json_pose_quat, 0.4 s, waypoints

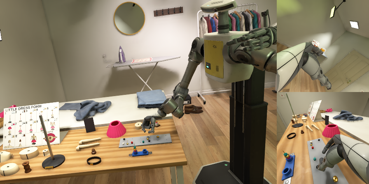R 581 -30 804, 45 37 -81, 64 -77 0, 8, tips 17 34 122, 18 68 124, 7 46 80, -11 43 71. L 329 529 1380, 97 -19 -11, -20 -97 -9, 104, tips 9 10 133, 25 -112 135, 6 -113 135, -11 -113 131. Base. Camera 800 1211 1481, -15 -94 -30, -97 20 -13
{"right": {"position": [0.581, -0.030, 0.804], "rotation": [0.104, -0.895, -0.325, -0.287], "gripper": 0.008, "thumb": [0.017, 0.034, 0.122], "index": [0.018, 0.068, 0.124], "middle": [0.007, 0.046, 0.080], "ring": [-0.011, 0.043, 0.071]}, "left": {"position": [0.329, 0.529, 1.380], "rotation": [0.035, 0.738, -0.107, 0.665], "gripper": 0.104, "thumb": [0.009, 0.010, 0.133], "index": [0.025, -0.112, 0.135], "middle": [0.006, -0.113, 0.135], "ring": [-0.011, -0.113, 0.131]}, "base": [0.000, 0.000, 0.000]}

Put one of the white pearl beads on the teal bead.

{"right": {"position": [0.553, -0.070, 0.783], "rotation": [0.102, -0.896, -0.326, -0.283], "thumb": [0.016, 0.034, 0.122], "middle": [0.007, 0.047, 0.080]}, "left": {"position": [0.329, 0.530, 1.380], "rotation": [0.034, 0.738, -0.106, 0.665]}}
